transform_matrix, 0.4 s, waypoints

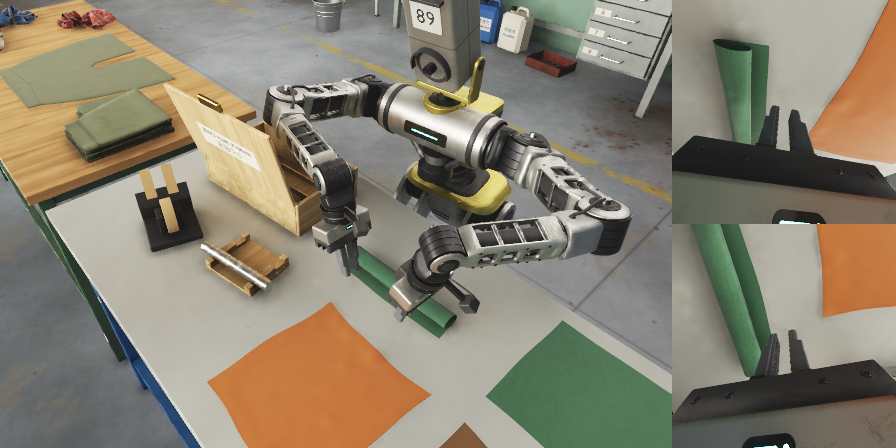R 467 74 51, 3 25 -97, 99 -11 0, 14. L 486 226 52, -3 -26 -97, 99 -12 0, 15. Base. Camera 1009 524 780, -56 -51 -66, -67 74 0
right matrix: 0.112 0.993 0.026 0.467 0.962 -0.115 0.247 0.074 0.248 -0.003 -0.969 0.051; gripper: 0.014
left matrix: 0.112 0.993 -0.026 0.486 0.960 -0.115 -0.256 0.226 -0.258 0.003 -0.966 0.052; gripper: 0.015
base: 0.000 0.000 0.000

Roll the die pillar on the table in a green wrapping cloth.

right matrix: 0.113 0.993 0.023 0.464 0.964 -0.115 0.239 0.071 0.240 -0.005 -0.971 0.054; gripper: 0.017
left matrix: 0.112 0.993 -0.027 0.477 0.960 -0.115 -0.257 0.225 -0.258 0.003 -0.966 0.052
